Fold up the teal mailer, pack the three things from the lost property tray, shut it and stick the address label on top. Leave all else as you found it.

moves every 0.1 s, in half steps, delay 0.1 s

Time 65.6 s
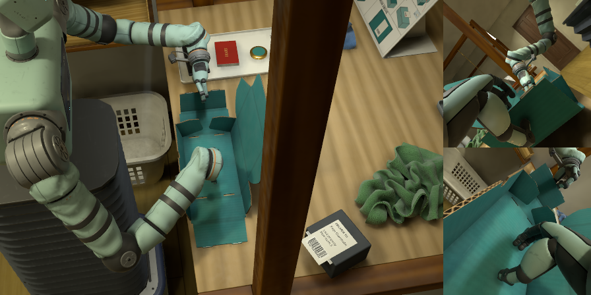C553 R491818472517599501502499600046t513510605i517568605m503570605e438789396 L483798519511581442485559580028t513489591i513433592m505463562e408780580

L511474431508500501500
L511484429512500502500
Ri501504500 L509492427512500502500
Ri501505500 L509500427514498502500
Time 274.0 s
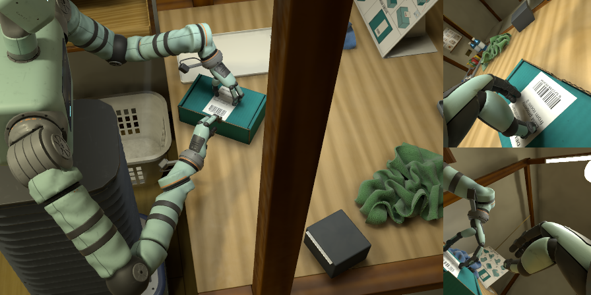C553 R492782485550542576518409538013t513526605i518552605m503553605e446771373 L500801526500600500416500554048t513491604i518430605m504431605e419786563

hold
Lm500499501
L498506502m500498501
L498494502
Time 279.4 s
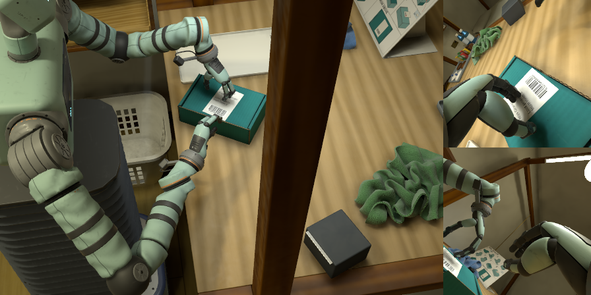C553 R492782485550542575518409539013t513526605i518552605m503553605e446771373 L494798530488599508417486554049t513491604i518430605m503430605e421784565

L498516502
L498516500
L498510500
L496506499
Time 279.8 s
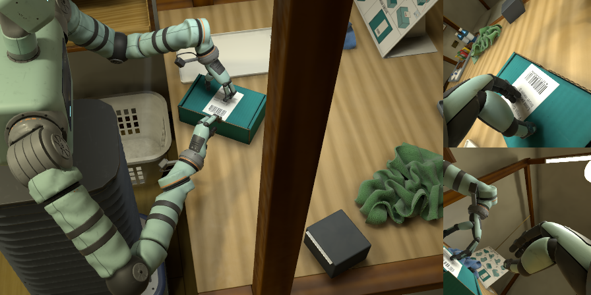C553 R492782485550542576518409538013t513526605i518552605m503553605e446771373 L494800530489599508417487554048t513491604i518430605m503431605e419785564

L498494500
L501482504
L512478524
L520484542
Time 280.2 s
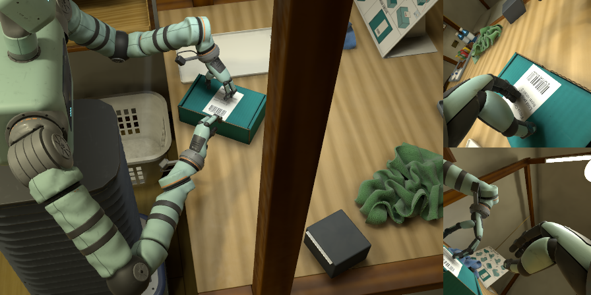C553 R493782485550542576518409538013t513526605i518552605m503553605e446771374 L496798533488599508417486554048t513491604i518430605m503430605e421783566

L516498531
L504510511
L500516502
L498516500e494510487
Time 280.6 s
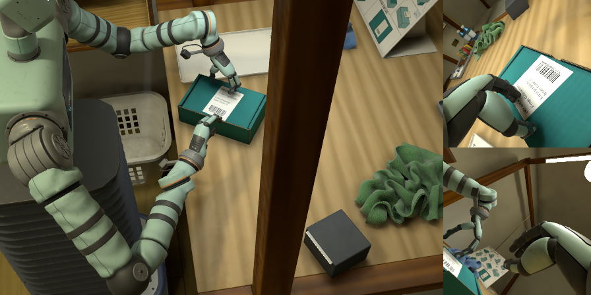C553 R492782485550542575518409539013t513526605i518552605m503553605e446771373 L498799537488599508417486554048t513491604i518430605m503430605e422782567

L498510500
hold
hold
R509488481t500497500i500503500m501503500 L477474507t500503500i500497500m500496501
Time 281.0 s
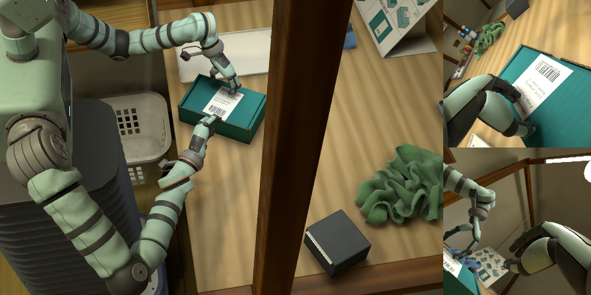C553 R492782485550542576518409538013t513526605i518552605m503553605e446771374 L498800537490599507417487554048t513491604i518431605m503431605e421783566

R518478460t500491500i500509500m501508500 L453440515t500508500i500490500m500489501
R519474452t500486500i500514500m500513500 L430436524500502502500t500511500i500489500m500488500
R515474456t500483500i500517500m500517500 L408452530i500492500m500492500
R508482473t500485500i500515500m500515500 L399462535500502502500e433488556
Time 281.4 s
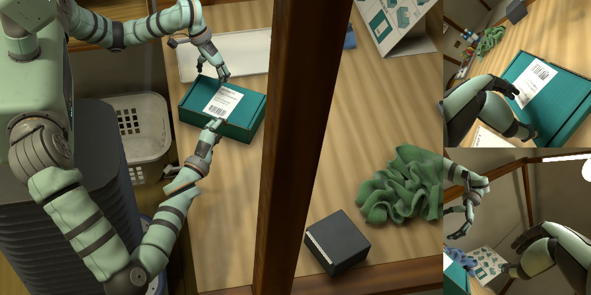C553 R496779476550542575518410539033t513517605i518562605m503562605e446766368 L487790541489599508417487554066t513499605i518421605m503420606e417781573

Ri500509500 L397468537500504502500e425486553
L399470535e419480552
L406474532502502502500e422476547
L440482519502502502500e451482529
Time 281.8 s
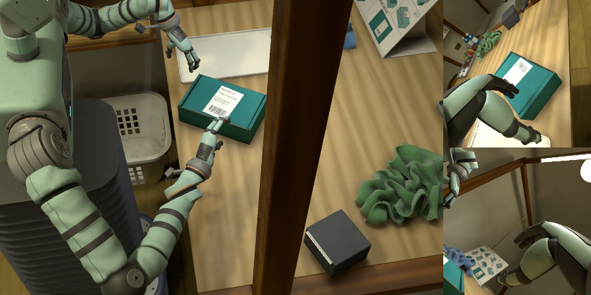C553 R497777474550542576518409539056t513505605i518574605m504574605e446763366 L463783549490599508418487556071t513502604i518419605m503419606e396777587

L477492505
hold
hold
hold
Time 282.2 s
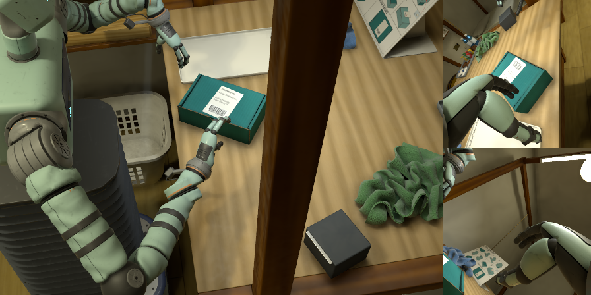C553 R497777474550542575518409539057t513504605i518574605m504574605e446763366 L460783550489599509418486556071t513502604i518419605m503419606e394776588

hold
R496496497 L498498502
L498498502
R496496497
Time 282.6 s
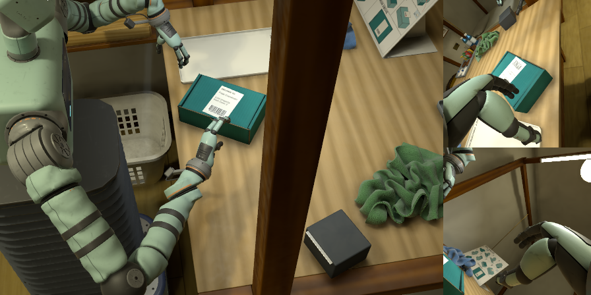C553 R497777474550542575518409539057t513504605i518574605m504574605e446763365 L460783550489599509418486556071t513502604i518419605m503419606e394776588

hold
hold
R498498500
hold
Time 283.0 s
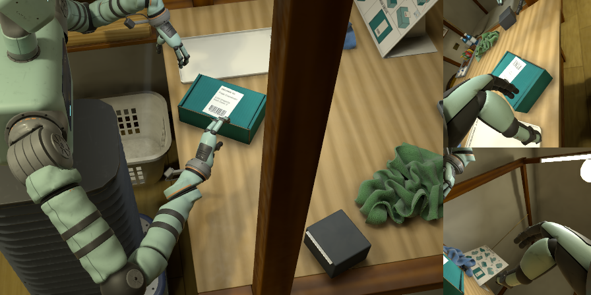C553 R497777474550542575518409539057t513504605i518574605m504574605e446763365 L460783550489599509419486556071t513502604i518419605m503419606e394776588

hold
hold
hold
hold
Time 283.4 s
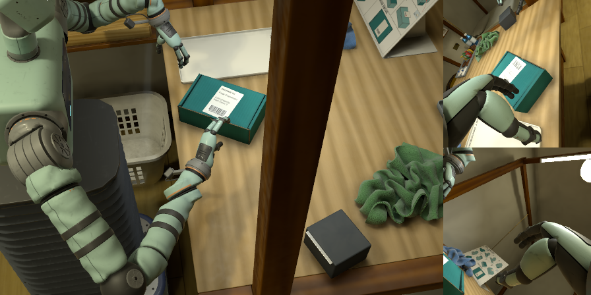C553 R497777474550542575518409539057t513504605i518574605m504574605e446763365 L460783550489599509419486556071t513502604i518419605m503419606e394776588

done
